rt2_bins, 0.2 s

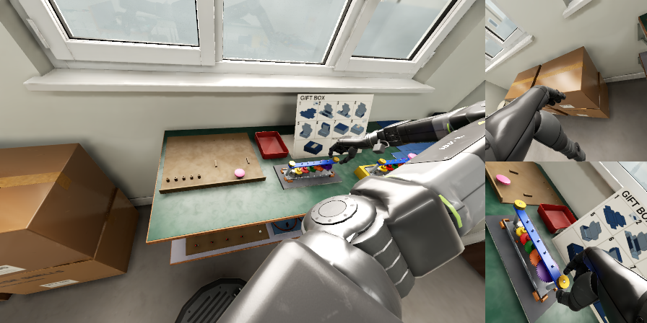R 137 -732 95, 0 0 -100, 100 -5 0, 18, tips 13 23 124, 15 70 125, 7 43 69, -9 40 61, -21 39 55. L 450 241 248, 0 0 -100, -100 0 0, 96, tips 15 12 123, 21 -106 124, 4 -106 125, -13 -107 122, -28 -104 102. Base. Head -46 41. Camera 120 -62 559, 42 -54 -73, -71 -70 10

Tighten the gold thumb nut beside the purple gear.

0 128 128 128 128 128 128 190 128 128 128 128 128 128 128 128 131 127 129 130 128 128 130 128 128 128 128 128 128 0 128 128 128 128 128 128 128 128 128 128 128 128 128 128 128 128 128 128 128 128
